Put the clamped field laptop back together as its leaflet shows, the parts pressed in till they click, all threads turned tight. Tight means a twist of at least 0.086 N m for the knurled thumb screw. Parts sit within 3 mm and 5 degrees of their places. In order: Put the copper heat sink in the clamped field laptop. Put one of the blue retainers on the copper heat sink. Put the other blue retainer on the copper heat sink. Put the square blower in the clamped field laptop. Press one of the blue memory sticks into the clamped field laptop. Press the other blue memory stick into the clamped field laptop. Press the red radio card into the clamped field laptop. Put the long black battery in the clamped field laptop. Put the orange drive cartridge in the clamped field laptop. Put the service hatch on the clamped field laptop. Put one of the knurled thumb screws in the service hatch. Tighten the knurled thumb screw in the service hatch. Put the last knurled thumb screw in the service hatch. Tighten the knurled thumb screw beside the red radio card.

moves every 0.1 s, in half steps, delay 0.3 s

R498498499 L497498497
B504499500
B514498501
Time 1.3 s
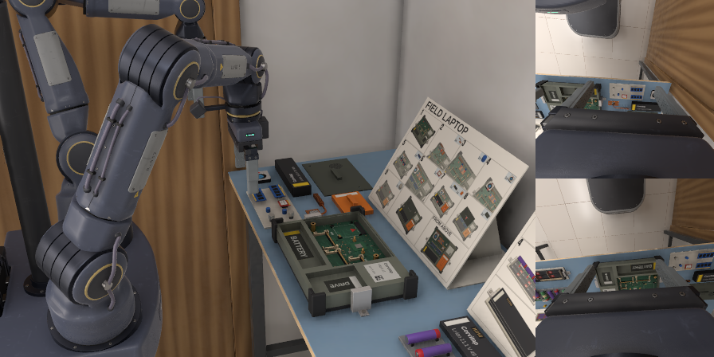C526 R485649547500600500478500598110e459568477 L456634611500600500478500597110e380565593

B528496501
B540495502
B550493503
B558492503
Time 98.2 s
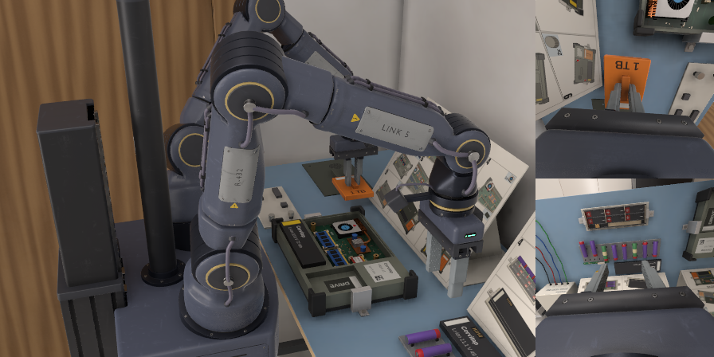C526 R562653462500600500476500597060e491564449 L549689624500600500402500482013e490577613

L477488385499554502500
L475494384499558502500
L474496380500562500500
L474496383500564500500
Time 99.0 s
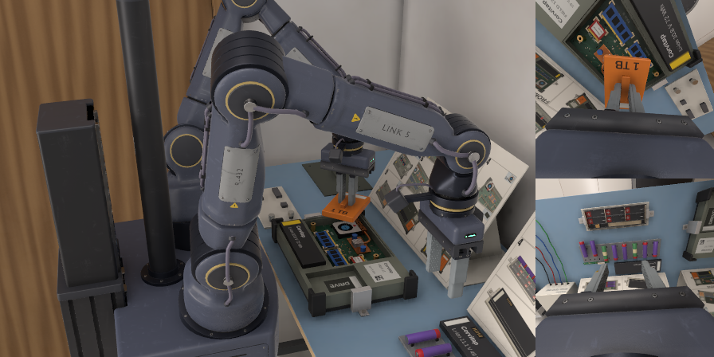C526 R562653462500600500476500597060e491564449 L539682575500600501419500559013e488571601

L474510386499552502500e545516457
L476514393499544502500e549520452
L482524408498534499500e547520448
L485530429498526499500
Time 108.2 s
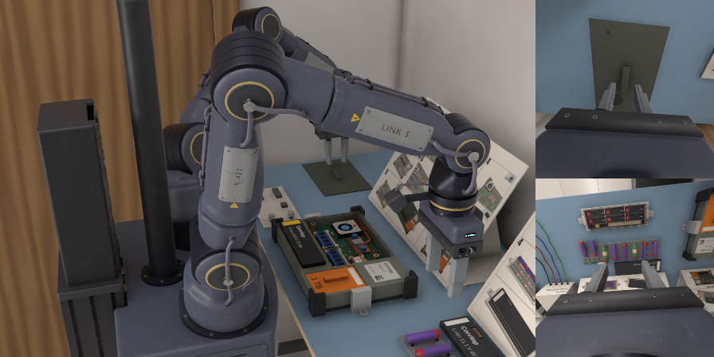C526 R562653462500600500476500597060e491564449 L543699670500600500403500476032e491595632

L500530497
L498536496
L500532497
L498526499
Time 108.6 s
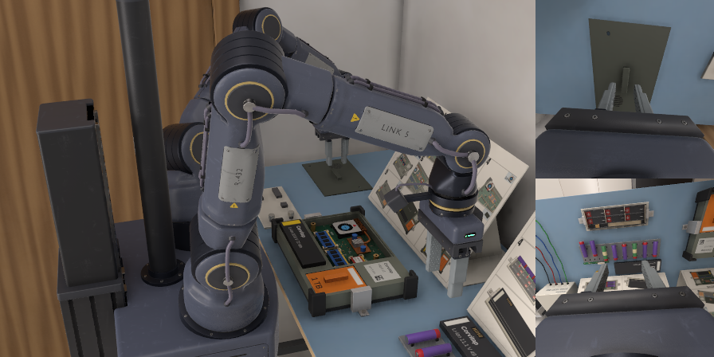C526 R562653462500600500476500597060e491564449 L543703670500600500403500476032e493596633

L498520499
L498512499
hold
hold
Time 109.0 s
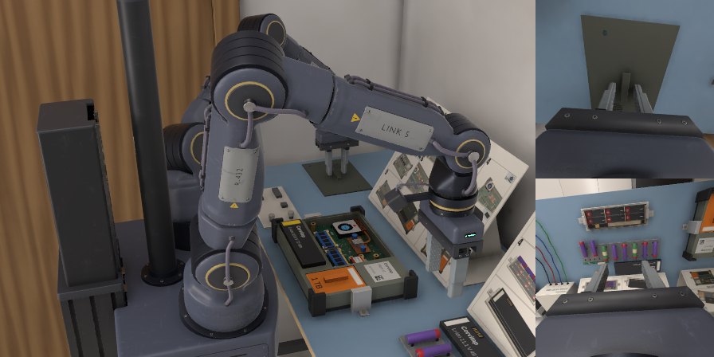C526 R562653462500600500476500597060e491564449 L543709670500600500403500476032e494600634

L498498499502500501468
hold
hold
hold
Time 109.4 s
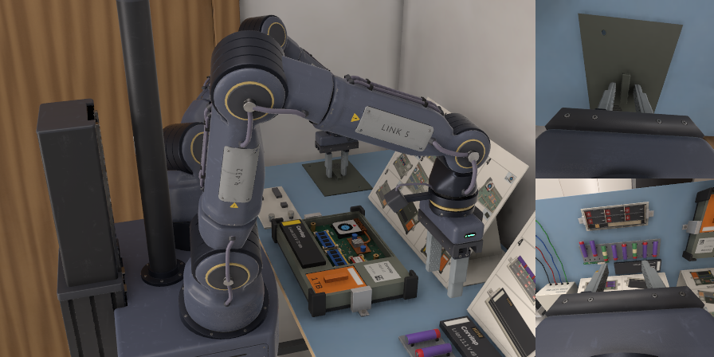C526 R562653462500600500476500597060e491564449 L543709670500600500403500476032e495600634

hold
hold
hold
hold
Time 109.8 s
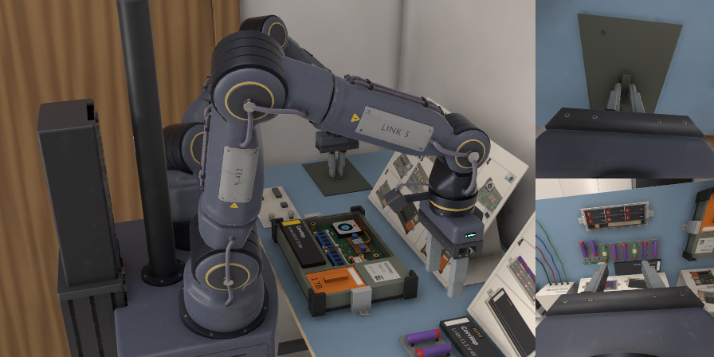C526 R562653462500600500476500597060e491564449 L543709670500600500403500476013e495600634

L498472499
L498442499
L498416496
L499408486
L497424448
L496448410
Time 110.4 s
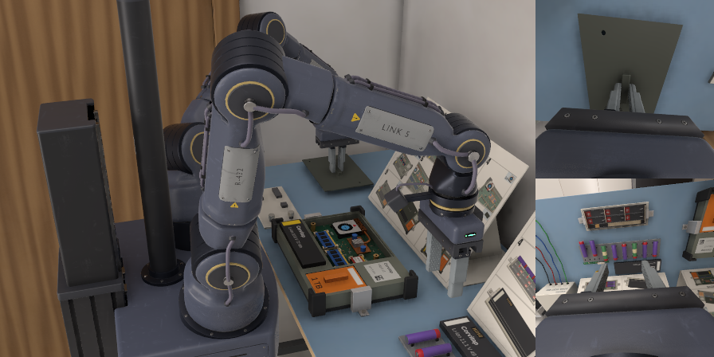C526 R563653462500600500476500597060e491564449 L543701669500600500403500476013e492594631

L494466387e475448458
L494480381
L495488383
L495492380
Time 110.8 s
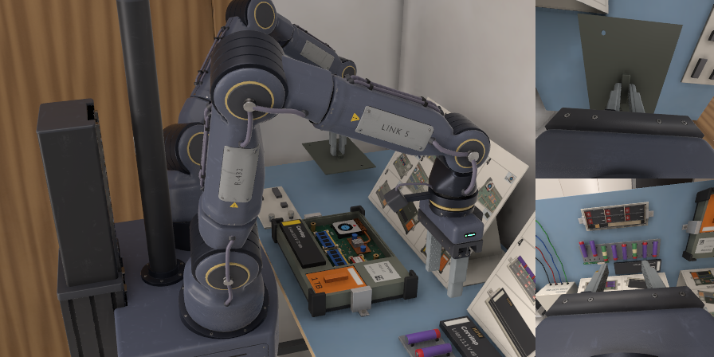C526 R562653462500600500476500597060e491564449 L543687653500600501403500476013e486582623

L494494381
L494496381
L494498381
L495500380
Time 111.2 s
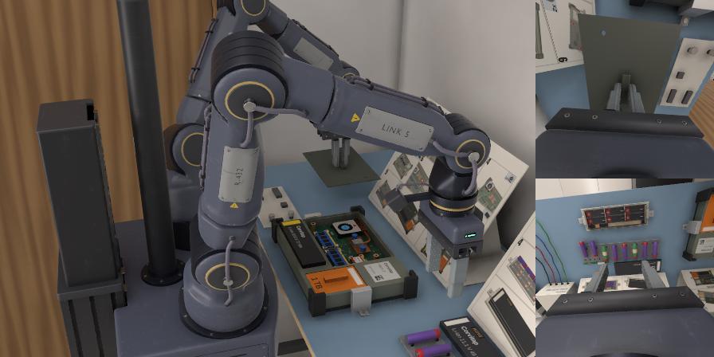C526 R563653462500600500476500597060e491564449 L542685631500600501403500476013e484575614

L494502381
L494506381
L494510384e524496465
L494512390e528500464
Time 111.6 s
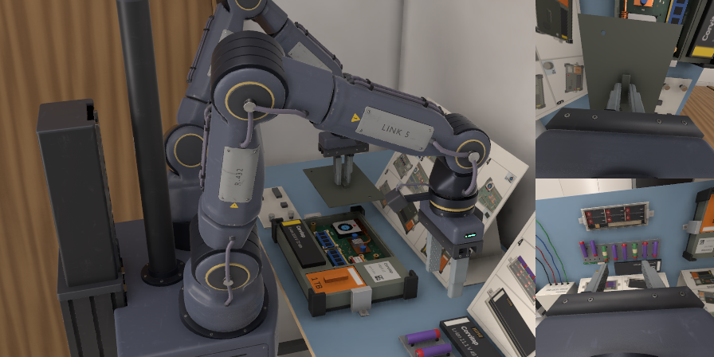C526 R563653462500600500476500597060e491564449 L541685605500600501403500476013e485571605

L493518407e531504464
L495524422
L498530451
L497532473
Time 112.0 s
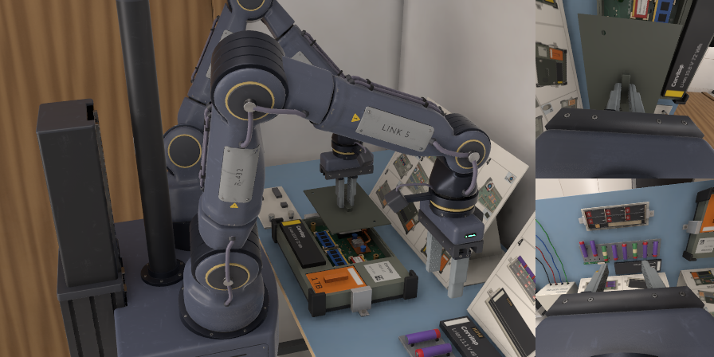C526 R563653462500600500476500597060e491564449 L539688581500600501403500476013e491571597

L497520492
L497506497
hold
hold
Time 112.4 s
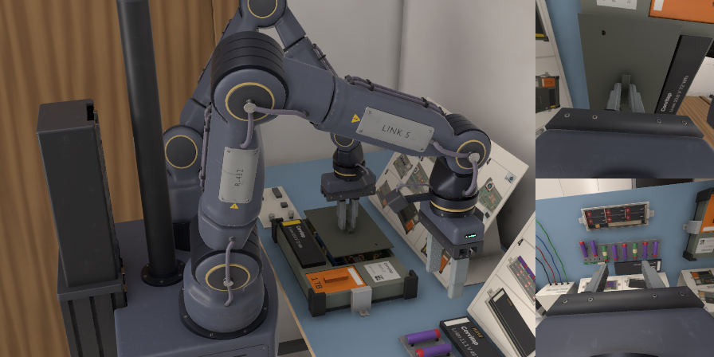C526 R563653462500600500476500597060e491564449 L539695572499600501403500476013e497573592

hold
L499498502
L500500503
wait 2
L496498502
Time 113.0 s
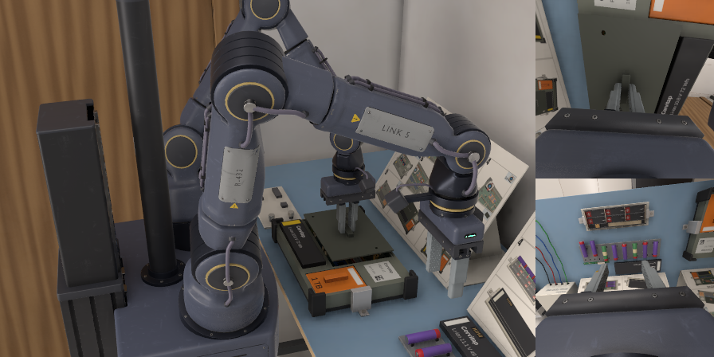C526 R563653462500600500476500597060e491564449 L539695572500600500403500476013e497573592

hold
L497498500
L495502496
L495504493497500500500
L495508496496500502500
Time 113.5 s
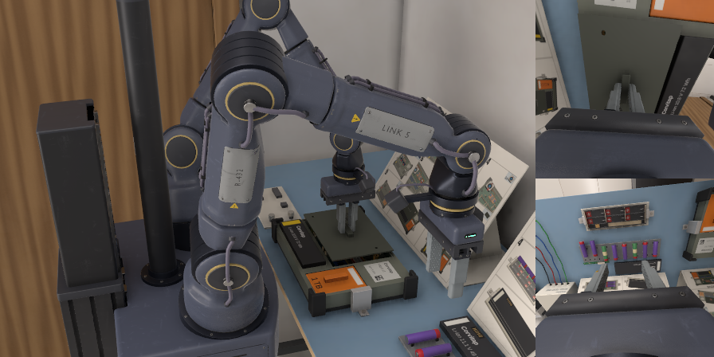C526 R563653462500600500476500597060e491564449 L539695572500600500403500476013e497573592

L496512499496500505500
L497510500
L499504502
L502500507
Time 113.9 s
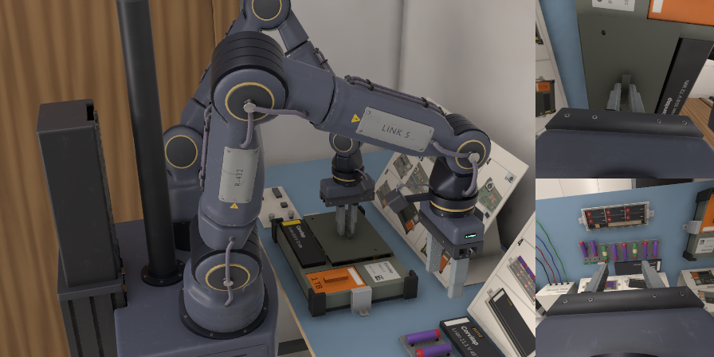C526 R563653462500600500476500597060e491564449 L538697571498600498403498476013e499574593

L504500511
L502502507503500497500
L497504503504500495500
L499506502504500495500
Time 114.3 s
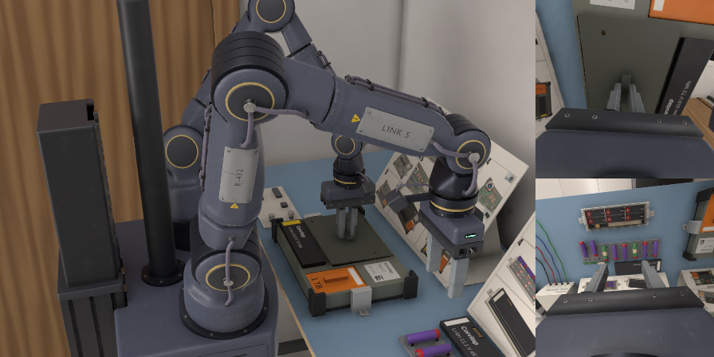C526 R563653462500600500476500597060e491564449 L539698572498600498403497476013e500575594

L497506500503500497500
hold
hold
L497502500501500498511
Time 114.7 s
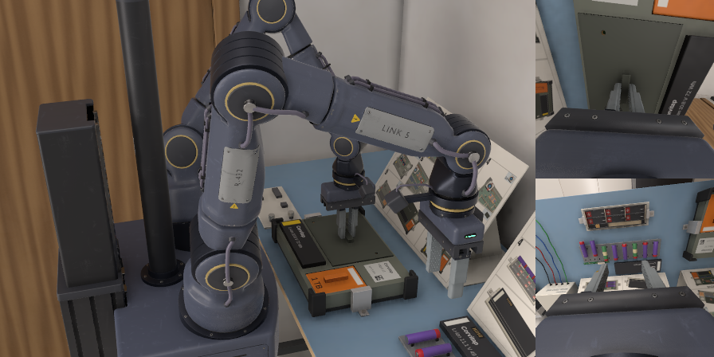C526 R562653462500600500476500597060e491564449 L539699572500600500403500476013e500575591

hold
hold
L497502500500500500500
hold
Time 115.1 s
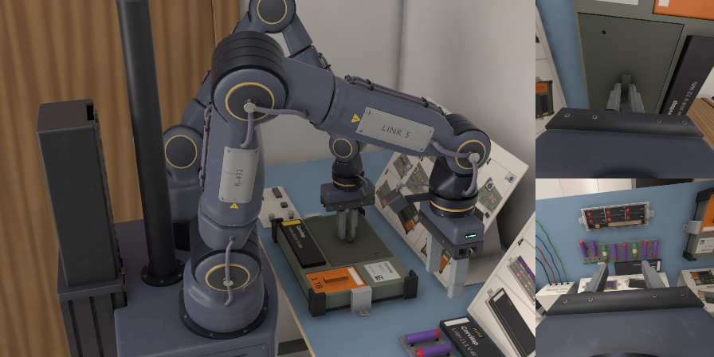C526 R563653462500600500476500597060e491564449 L539699572500600501403501476013e500575591

hold
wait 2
L495472503500498500503
L490444512500494500503
L470438538500486500500
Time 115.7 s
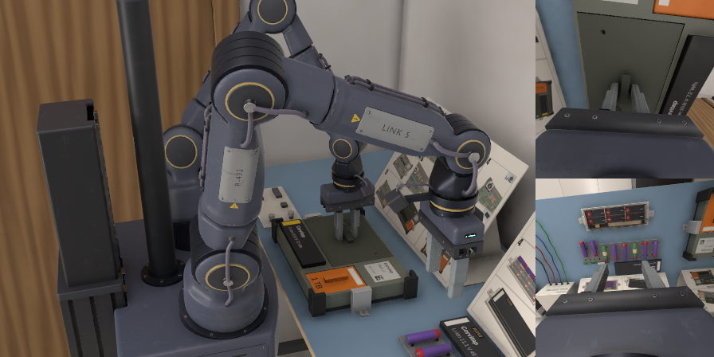C526 R563653462500600500476500597060e491564449 L539699572500600501403500476024e501575591

L447452565500478500500
L431470586500470500500
L425486597500464500500
L421498601500462500500
